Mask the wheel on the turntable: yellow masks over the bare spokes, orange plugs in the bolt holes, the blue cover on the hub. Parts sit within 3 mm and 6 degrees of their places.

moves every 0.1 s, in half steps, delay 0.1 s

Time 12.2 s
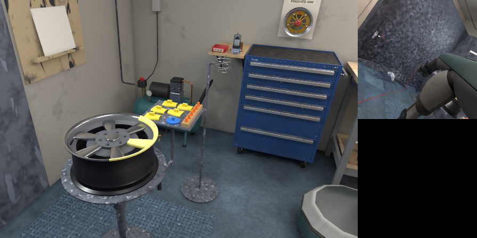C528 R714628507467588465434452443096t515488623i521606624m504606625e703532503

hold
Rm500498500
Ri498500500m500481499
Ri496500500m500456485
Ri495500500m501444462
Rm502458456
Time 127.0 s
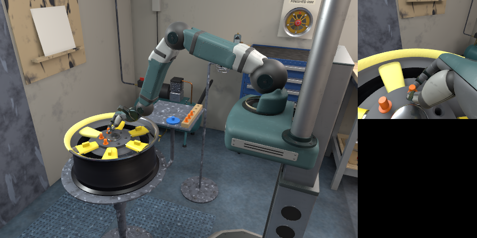C528 R423658522438574475462500593002t516535624i516560625m507545563e504543493

Rt500496500i500504500
Rt500492500i500507500m500500502
Ri499507500m500498506
Ri499504500m500499504
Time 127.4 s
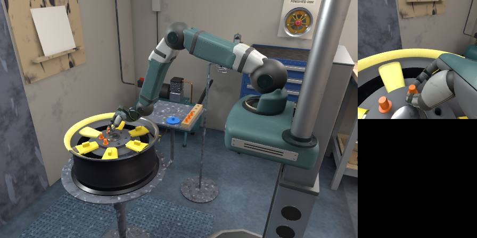C528 R423658522438574475462500593012t515528624i516566625m507545565e504543493

Rm500500506
R504490502m500500502
R511470505m500500502
R531458514500504500500m500500502
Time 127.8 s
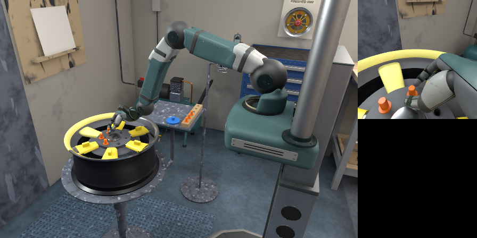C528 R425654523438575475463500593014t515526624i515568625m507544570e505540493

R557458529500510500500
R583466544500514500500m500500502
R601478552500518500500m500500502
R612488558500520500500
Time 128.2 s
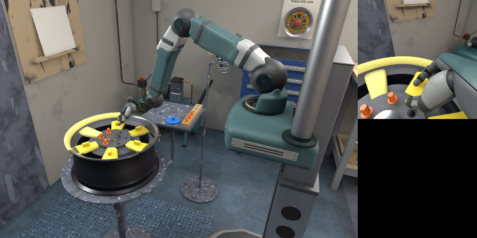C528 R440649531436574481472500596014t515526624i515568625m507544572e512530497

R616494560500522498500m499500502
R617498562500522498500
R617502562500524498500
R619504565500526500500m500500501
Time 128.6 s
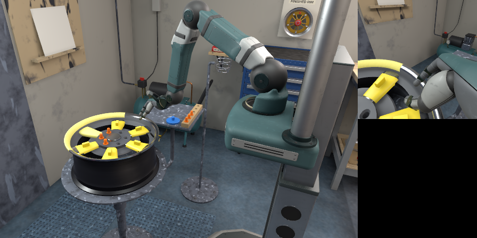C528 R465648544434575492488500599014t515526624i515568625m506544574e521525506

R619506565500526500500
R619508565500526498500
R619508565500528498500
R617508562500528500500
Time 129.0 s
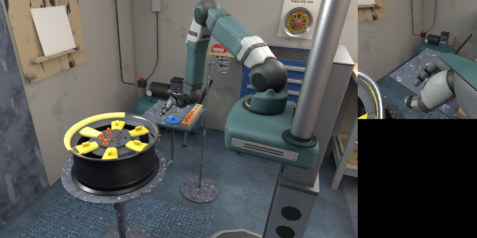C528 R489649558434575505507500600014t515526624i515568625m506543574e532525516

R619508563500528500500
R619508563500528498500
R617508562500528498500
R608506557500526500500
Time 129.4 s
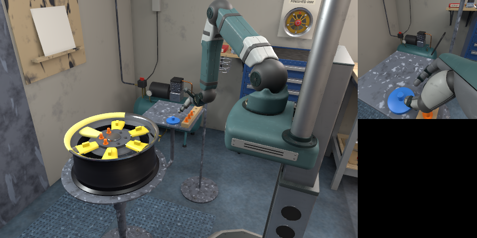C528 R516651572437575520530500595014t515526624i515568625m506543574e545526525

R595504550500524500500
R578502541500518500500
R557500531500514498500
R536500518
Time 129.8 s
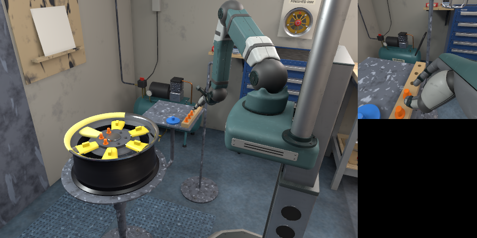C528 R530651580440575526541500591014t515526624i515568625m506543574e555526529

R517500508500504500500
hold
hold
hold
R489514505500498500500
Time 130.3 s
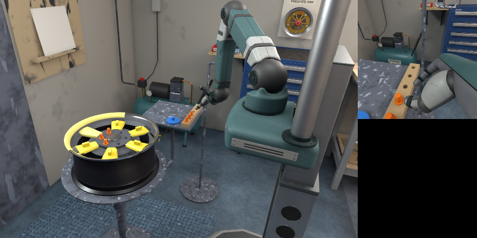C528 R532651581440575528542500591014t515526624i515568625m506543574e556526529

R476528511500496500500
R468538514500494500500
R468540512500494500500
R473536511500494500500
